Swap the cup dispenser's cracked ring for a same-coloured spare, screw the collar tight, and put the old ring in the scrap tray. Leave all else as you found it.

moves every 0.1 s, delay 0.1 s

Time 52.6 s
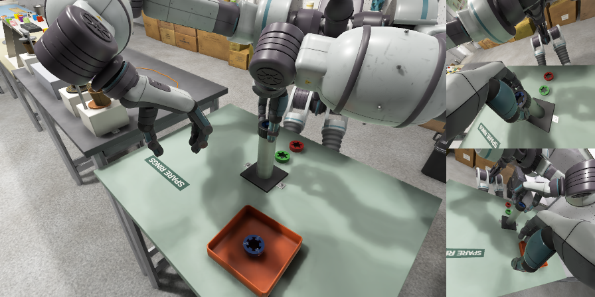C538 R472582359500600500595500531056t522519653i530596655m506596655e429521454 L528593391499600500489500401050t522477653i530407655m506408655e625551331

L498501500500556499500t499492499i500506499m500503499e449470514
L498501500499557500500t500499500i500501500m500501500e455447518
L499501500499553500500t500501500i500499500m500499500e462460517
L499501501499542499500
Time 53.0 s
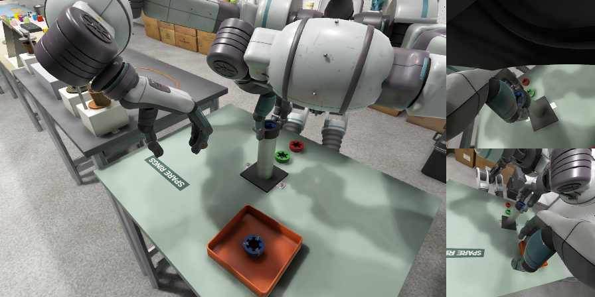C538 R472582359500600500595500531056t522519653i530596655m506596655e429522454 L528593390499600501422500437050t522477653i530406655m506407655e606543335

L499501500499525499500t499501500i500499500m500499500
L500501499499501499500t499501500i500499500m500499500
L501500500499478500500t499504500i500496500m500495500e511496497
L501500500499459500500t499506500i500494500m500493500e526496492
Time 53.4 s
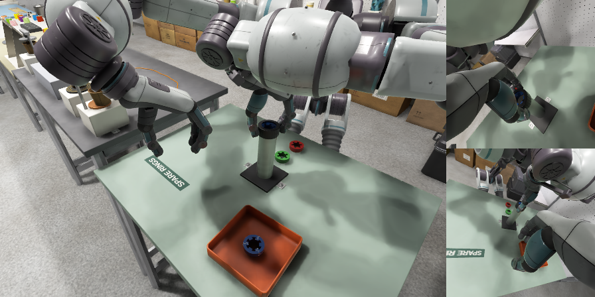C538 R472582359500600500595500531056t522519653i530596655m506596655e429522454 L528593391500600501404500472054t523479654i530405655m506406655e598540338

L500500500500449500500t499504500i500496500m500495500e538495489
L501501499501445500500m500498500
Re500501499 L501500499501444500500i500501500e553496489
L501498500500444500500e557491490
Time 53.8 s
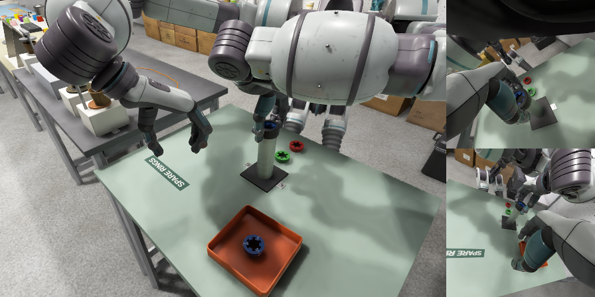C538 R472582359500600500595500531056t522519653i530596655m506596655e429522454 L528594391501600499442500418064t522484654i530400655m506400655e611538335

L500498500500444501500t500499500m500501500e561487494
L500499500501444501500e561484498
L500499500501445501500
L500499500501447501500e554468508
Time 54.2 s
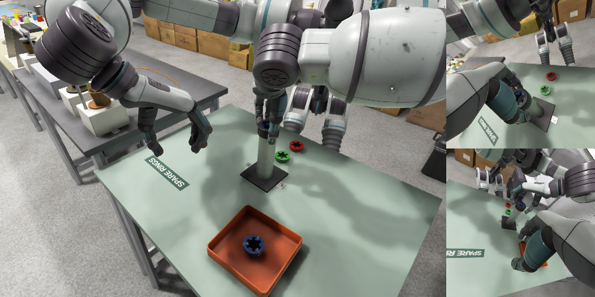C538 R472582359500600500595500531056t522519653i530596655m506596655e429522454 L528593391501600499517499401063t521484654i530400655m506400655e633532333

L500498500500450502500
L500498500500456502500e534450519
L500499501500461502500
L500499501500465502500e510437531
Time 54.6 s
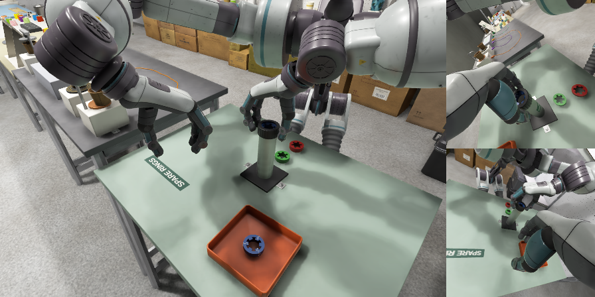C538 R472582359500600500595500531056t522519653i530596655m506596655e429522454 L528594391502600500576499435062t522483654i530400655m506401655e650517339

L500499501500469501500
L501499500500473501500e498449530
L501499500500475501500e497467522
L501500500500475500500e496481513
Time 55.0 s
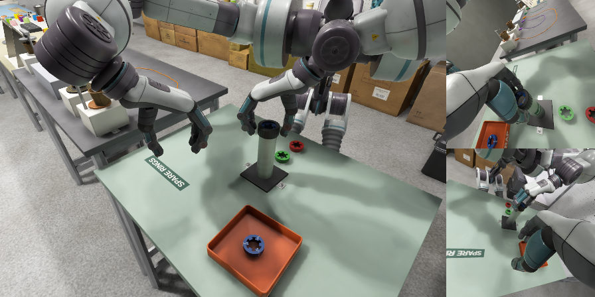C538 R472582359500600500595500531056t522519653i530596655m506596655e429522454 L527593391501600500597500474062t522483654i530400655m506401655e651493351

L500500500499474499500e496496502
L499500501499471500500e495513491
L499501500499469500500e492526482
L499500500499466500500e484531479
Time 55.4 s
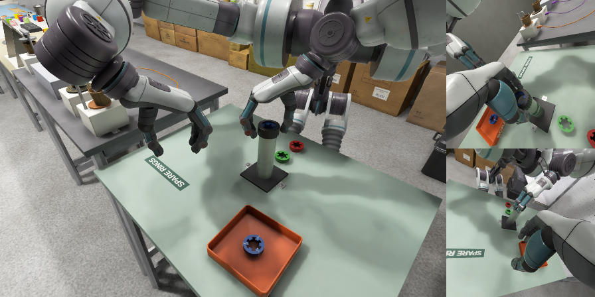C538 R472582359500600500595500531056t522519653i530596655m506596655e429522454 L528593391501600500599499511062t522483654i530401655m506401655e650491352

L499500499499461500500e472528481
L500500500499455500500
L499500501499451499500
L499500502499449499500e436484514
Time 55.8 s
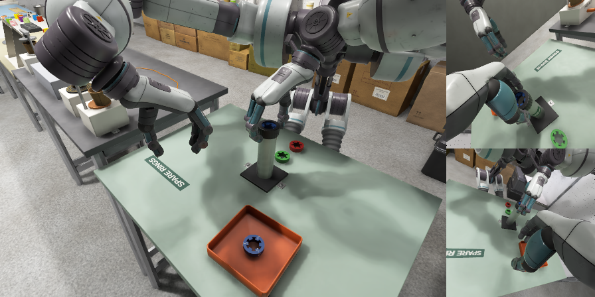C538 R473582359500600500595500531056t522519653i530596655m506596655e429522454 L527593391500600501585500553062t522483654i530401655m506401655e640500345

L499501502499447498500e432510503
L500501500499445498500e433517503
L501502499500444498500
L501500500499444498500m500501500e446496519
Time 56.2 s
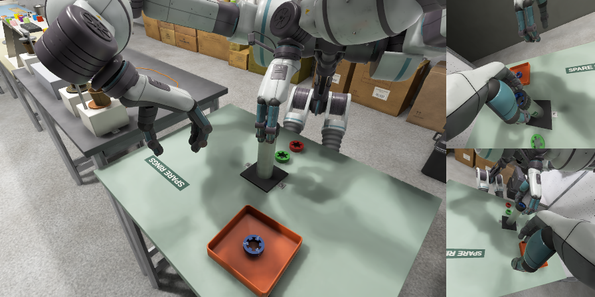C538 R472582359500600500595500531056t522519653i530596655m506596655e429522454 L527593391499600501519499598062t521483654i530401655m506401655e616501347

L501500502499451497500t500496500i500504500m500504500
L500500502499462497500t500495500i500505500m500505500
L501500500500476498500i500505500m500505500
L501500500t500496500i500506500m500505500
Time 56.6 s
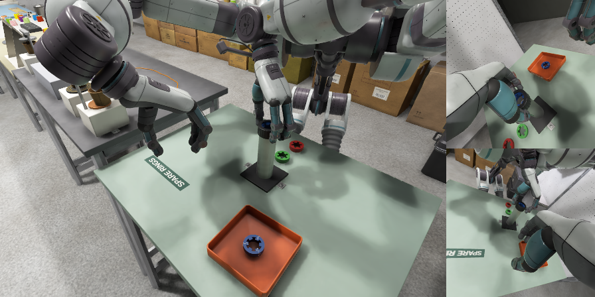C538 R472582359500600500595500531056t522519653i530596655m506596655e429522454 L527593391499600500453500588057t521481654i530403655m506404655e599501352

L501500500t500500499m500504500
L500500501500500499500t501486498i499509498m500504499
Lt502473494i499516496m500507497
Lt502469493i499518495m500509497
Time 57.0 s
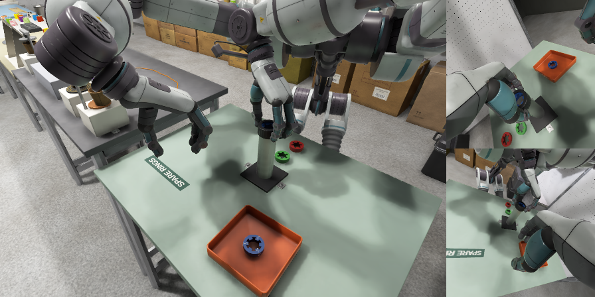C538 R472582359500600500595500531056t522519653i530596655m506596655e429522454 L527593390500600500445500584051t521480653i530408655m506408655e597501353

L501500500t502473494i500516496m500508497
Li500517497m500509498
Lt501477496i499515497
L501500500500507500500t501478496i499514497m500508498
L500500500500517500500t501480496i499513497m500507498
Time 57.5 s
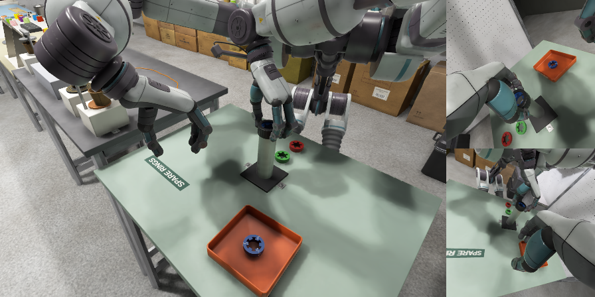C538 R472582359500600500595500531056t522519653i530596655m506596655e429522454 L527593391500600500445500584049t522477653i531409655m506408654e597501353

L501500501500532500500t500481497i500512498e519498493
L501500501500545500500t500483497i500511498m501506499
L501500501500553501500e544505482
L501500500501555501500t500484497
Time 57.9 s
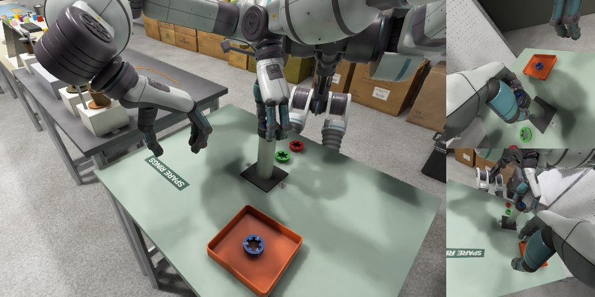C538 R472582359500600500595500531056t522519653i530596655m506596655e429522454 L527593391501600500482500598049t522478653i530408655m505408654e604501350

L502500500501556501500m500506499e564517477
L502500500501556501500i499510499
L502500500501555502500t499484498m500505499e571530480
L502500499501552502500i499510498
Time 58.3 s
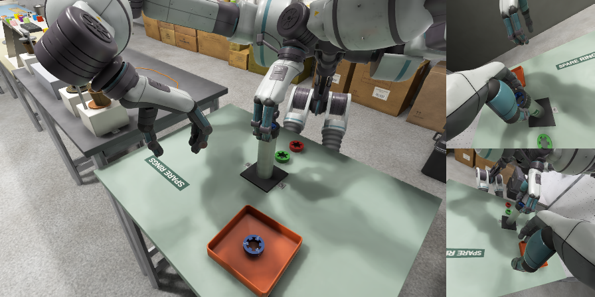C538 R472582359500600500595500531056t522519653i530596655m506596655e429522454 L527594391501600500555499583049t523478653i530409655m506408654e627507342

L502500499501548502500i500510498e558527490
L502500499501543501500e546514497
L501500498501539501500t498486498
L501500498502537501500
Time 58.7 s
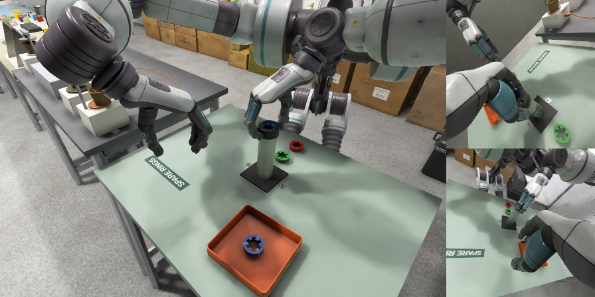C538 R472582359500600500595500531056t522519653i530596655m506596655e429522454 L528594392501600499595500530049t523478653i530408655m506408655e648516339

L501500498502535501500i499510499e518519496
L501500497501534501500
L500500498501534500500
L500500498501535500500t497487498i500510498
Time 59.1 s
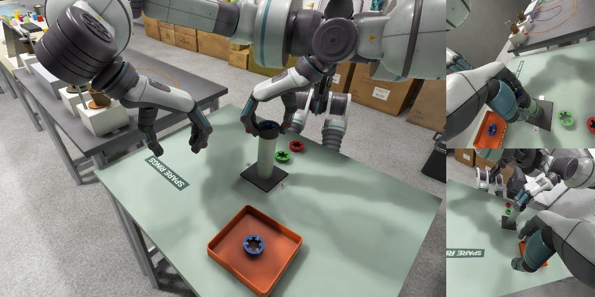C538 R472582359500600500595500531056t522519653i530596655m506596655e429522454 L528594392500600499598500481050t522478653i530408655m506408655e656523337

L500500497501536500500t497488498i500509498m500505498e488536490
L500500497501536500500t497490498i500508498
L500500498501540500500e474536491
L500500498501545500500t497487498i499511498e463533493
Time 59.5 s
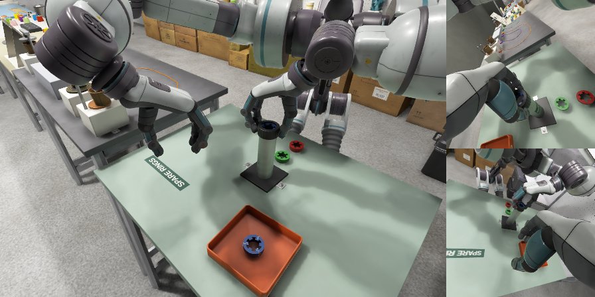C538 R472582359500600500595500531056t522519653i530596655m506596655e429522454 L528594392500600499577500437050t522477653i530407655m506407655e652536333

L499500498501550499500t498484497i499513498m501507498
L499500498500553499500t499482497i499514498m501508498e444524498
L499500498500555499500e439516502
L498500499500556499500e439508505
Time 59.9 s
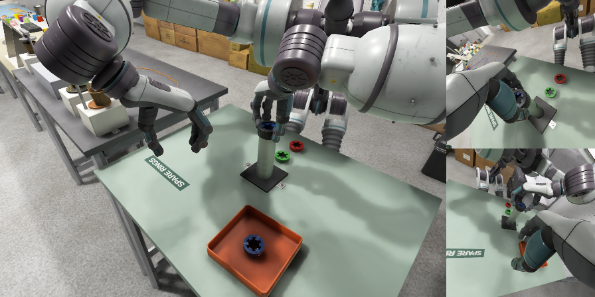C538 R473582359500600500595500531056t522519653i530596655m506596655e429522454 L529594391499600500522500402049t521477653i530408655m506407654e636549331

L498500499500557499500t499483497e439497509
L498500499500557499500t499484497i500512497e444492511
L498500500499556499500t500492499i500506499m500503499e448473515
L498500500499556499500t501500500i500499500m500500499e456466516
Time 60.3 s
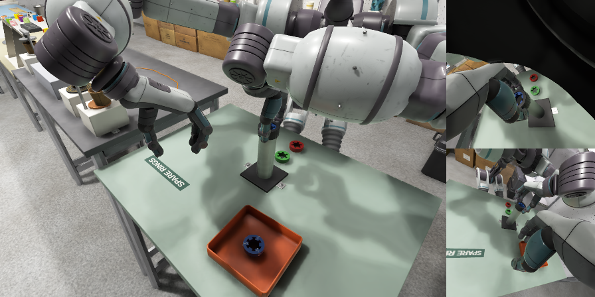C538 R472582359500600500595500531056t522519653i530596655m506596655e429522454 L529594390499600501446500416049t521477653i530408655m506407654e613550333

L498500500499549499500m500499500e463474515
L499500501499539499500t500501500i500499500m500499500
L500500500499518499500m500499500e487497505
L500500500499495500500t498501500i500499500m500498500
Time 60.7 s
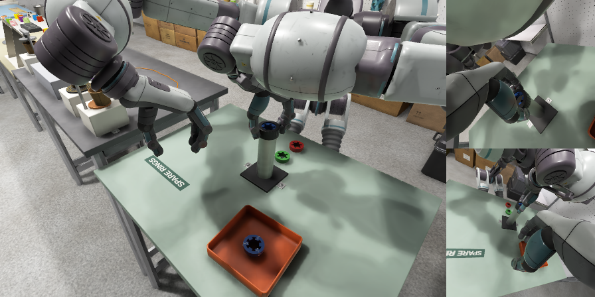C538 R472582359500600500595500531056t522519653i530596655m506596655e429522454 L528594390500600501406500467053t523479653i530406655m506406654e599541338

L501500500499473500500t498505500i500494500m500495500e516496495
L501500500500458500500t499506500i499493500e529496491
L501499499500449500500t500504500e539496489
L501499500501446500500t501501500i500499500e547497488
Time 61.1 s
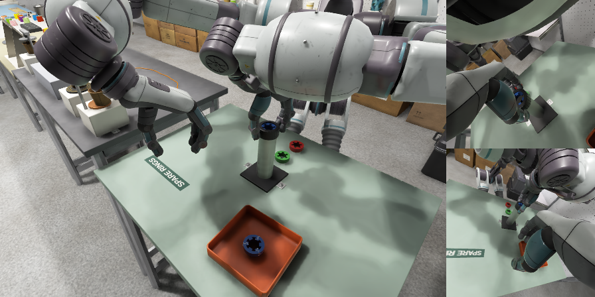C538 R472582359500600500595500531056t522519653i530596655m506596655e429522454 L528594390500600499418499443061t520483653i530401655m506402654e604540336

L502500500501446500500i500501500
L501500500501447500500e555494491
L501499500501447500500
L500498501501446501500e559484498
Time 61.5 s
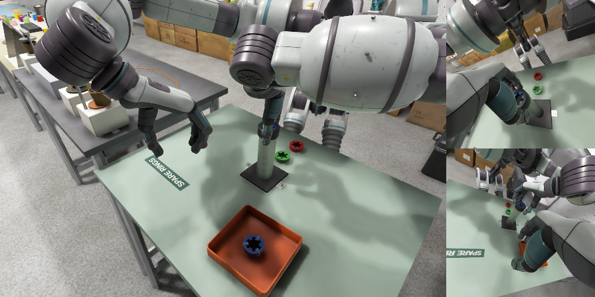C538 R472582359500600500595500531056t522519653i530596655m506596655e429522454 L528594391501600499478499402063t521484653i530400655m506401654e623538333

L501499501501446501500e558479502
L501499501501447502500e555467508
L501500501501450502500
L499498500500455502500e533453518
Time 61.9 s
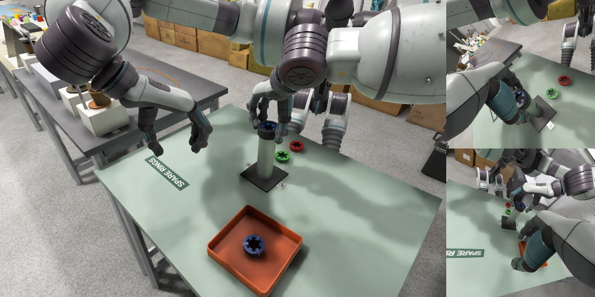C538 R473582359500600500595500531056t522519653i530596655m506596655e429522454 L529594391502600499550499414063t521484653i530400655m506401654e644528334

L499498501500460501500t500498500i500502500m500501500
L500499501500465501500t500495500i500505500m500505500e514454521
L500499501500471501500t500492500i500508500m500508500e510471514
L501500500500482501500t500490500i500510500m500510500
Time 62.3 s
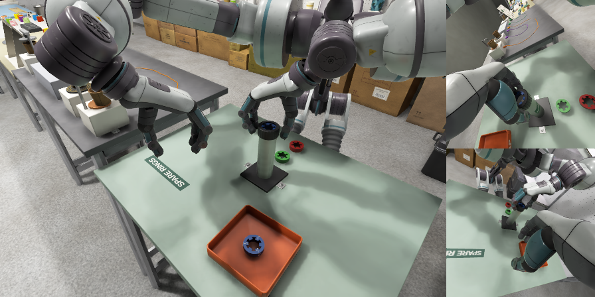C538 R472582359500600500595500531056t522519653i530596655m506596655e429522454 L528594391501600500589499455060t521482653i530402655m506402654e653509342

Lt500498500i500503500m500501500
L500500500t502487498i500510498m500502499
Lt503473494i500518496m500507498
Lt504465491i500524494m500511497
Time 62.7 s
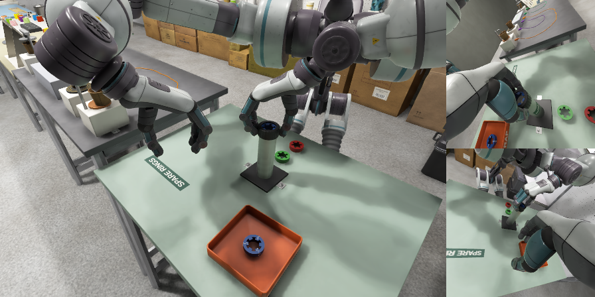C538 R472582359500600500595500531056t522519653i530596655m506596655e429522454 L528594391500600500595500470049t521476653i530407655m506408654e654505344

hold
Lt504464490i499526494m501513497
L500500500500503500500e503511494
L500500500500510500500e502531486
L500500500500520500500
L500501499501529500500
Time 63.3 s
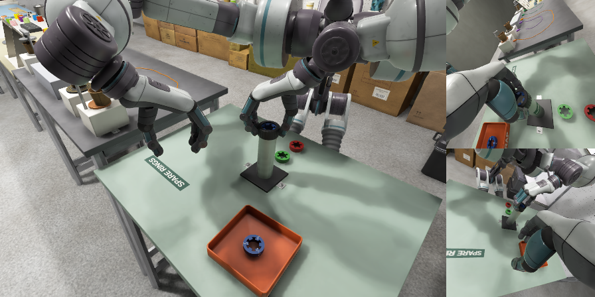C538 R472582359500600500595500531056t522519653i530596655m506596655e429522454 L528594391500600500594500465048t521476653i531408655m506409654e655511342

L500501499501535500500
L501501500501538500500t503466491i499524494m500511497e478546485
L501501500500537500500
L500501500500533500500
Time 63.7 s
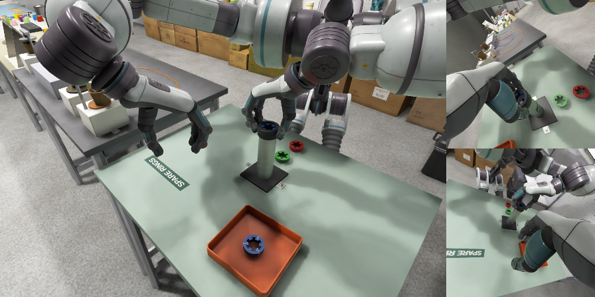C538 R472582359500600500595500531056t522519653i530596655m506596655e429522454 L528594391500600500573500432048t522476653i531407655m506408654e650530334

L500501500500530499500t503468492e470520495
L501501499500528499500m501511497
L500501499500528499500i499524494e470509499
L500501499500527500500
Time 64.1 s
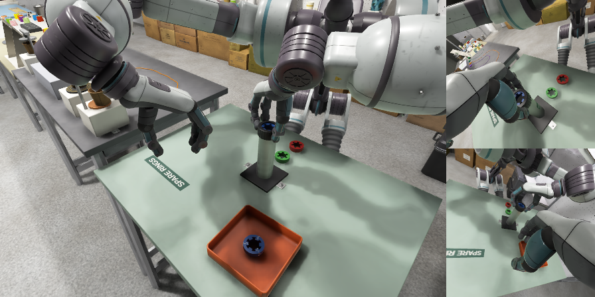C538 R472582359500600500595500531056t522519653i530596655m506596655e429522454 L528594391500600500531500405048t521476653i531407655m505408654e639540332

L501501499500527500500
L501501499500527500500e472508501
L500501499500527499500
L500501499499527499500e469501504
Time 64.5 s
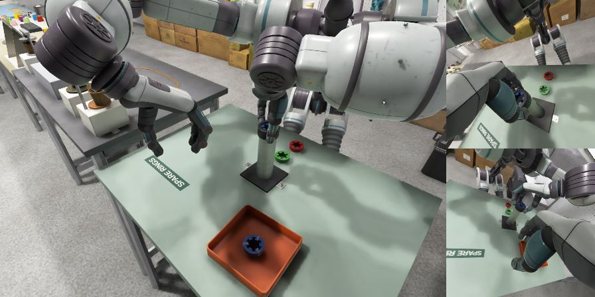C538 R472582359500600500595500531056t522519653i530596655m506596655e429522454 L528594391499600501493501400048t521476653i530407655m505408654e628544331

L501501499499528499500
L501501499499528500500t500467491i499525494e470499506
L501501498500526499500e476490506
L501500499500491500500t494467491i501526494e510500498
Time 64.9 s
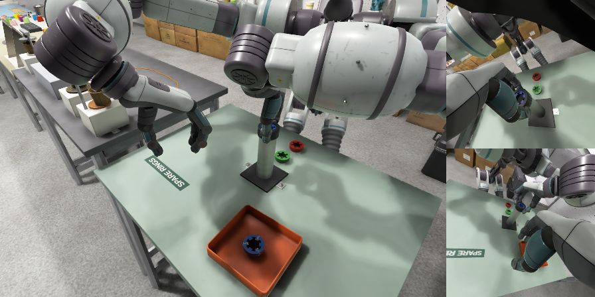C538 R472582359500600500595500531056t522519653i530596655m506596655e429522454 L527594391499600500458500409047t528476653i528406655m505410654e616545333

Lt490467491
L503500498
hold
hold
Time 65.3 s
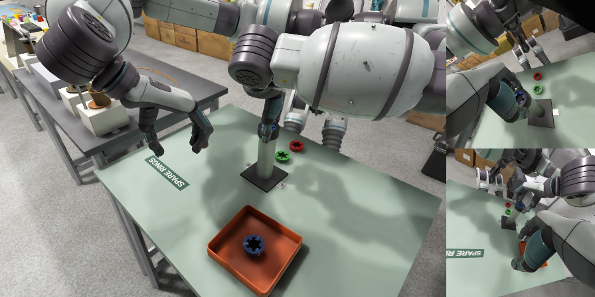C538 R473582359500600500595500531056t522519653i530596655m506596655e429522454 L528594391499600501466500406048t523475653i529406655m505408655e619545332

L499500501500500500500
hold
hold
hold
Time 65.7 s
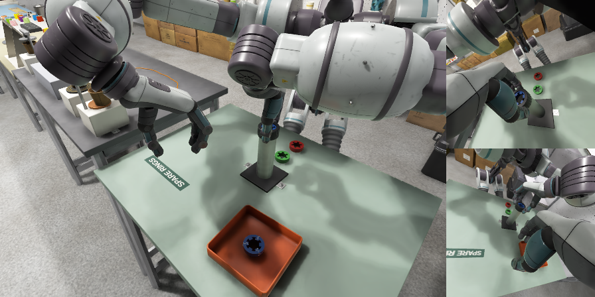C538 R473582359500600500595500531056t522519653i530596655m506596655e429522454 L528594391499600500467500406048t523475653i530406655m505408655e619545332

L500500500500501499500t497480496i500516497m501507498
L500499500499502499500t499497500i500503500m500501500
L500493500499502499500t500501500i500499500m500499500
L501485500
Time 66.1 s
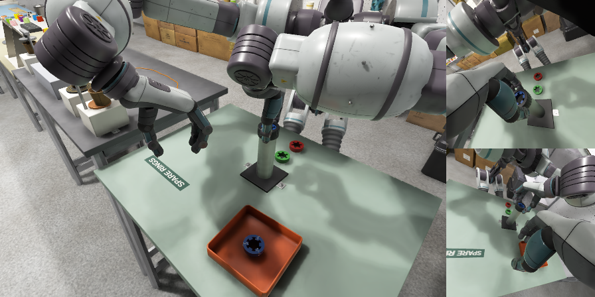C538 R472582359500600500595500531056t522519653i530596655m506596655e429522454 L528594391500600500467500406048t523476653i530406655m505408655e619545332

L505475500t499500500i500499500m500499500e504487501
L511470501m500499500e509482501
L525470503t500503500i500496500m500496500e522484499
L536472504t499507500i500494500m500493500e531486498
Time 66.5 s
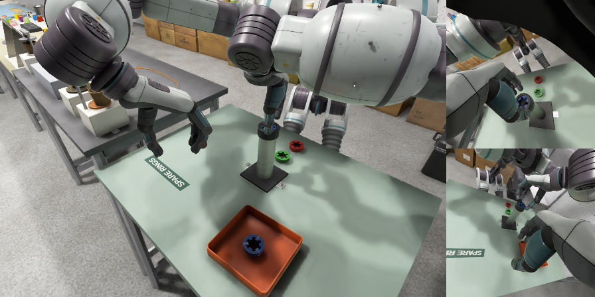C538 R472582359500600500595500531056t522519653i530596655m506596655e429522454 L530586391500600499465499406052t523478654i530404655m505407655e620540333

L540476504t499510499i500491499m501491499e536490498
L536481504501500499500t499511500i500490500m501490500e532491499
R500499500 L524491503t499510500i500490500m501490500
L512501502i500494500
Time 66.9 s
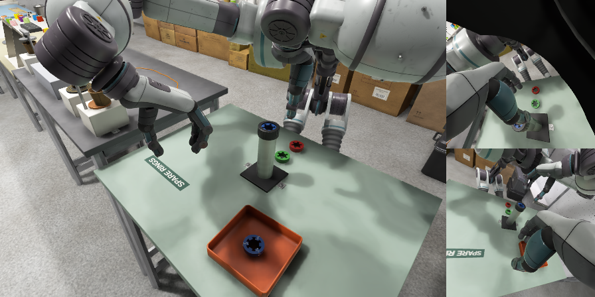C538 R473582359500600500595500531056t522519653i530596655m506596655e429522454 L544576393500600499465499406070t522487653i530395655m506397654e633535333

L504505500i500499500m500497500
hold
Li500501500
hold
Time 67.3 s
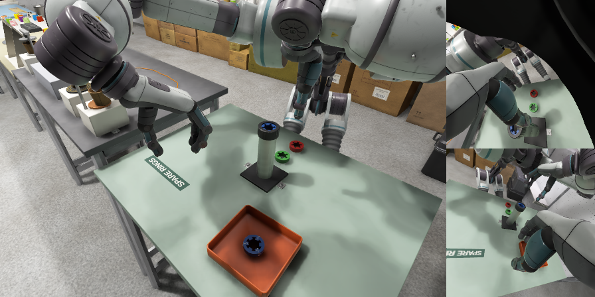C538 R472582359500600500595500531056t522519653i530596655m506596655e429522454 L547576393500600500465500406082t521493654i530390655m506391655e636536332

L500500501
hold
hold
hold
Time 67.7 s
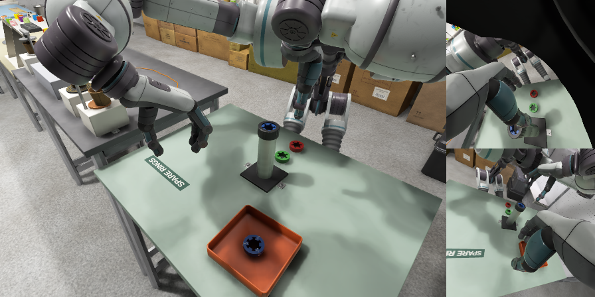C538 R472582359500600500595500531056t522519653i530596655m506596655e429522454 L548576394501600500465500406082t521494654i530391655m506391655e636536332

hold
hold
hold
hold
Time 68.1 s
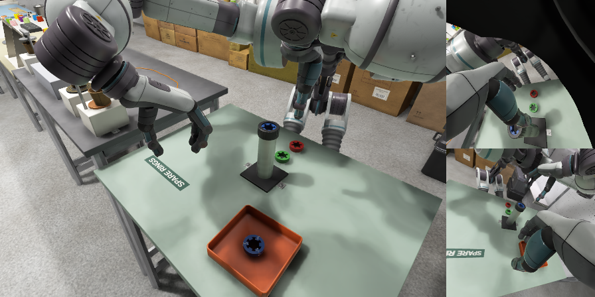C538 R472582359500600500595500531056t522519653i530596655m506596655e429522454 L548576394501600500465500406082t521494654i530391655m506391655e636536332

hold
hold
hold
hold
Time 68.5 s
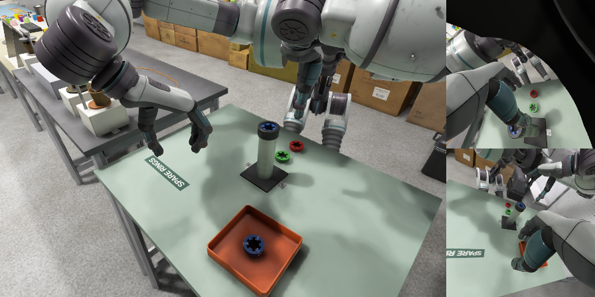C538 R472582359500600500595500531056t522519653i530596655m506596655e429522454 L548576394501600500465500406082t521494654i530391655m506391655e636536332

done
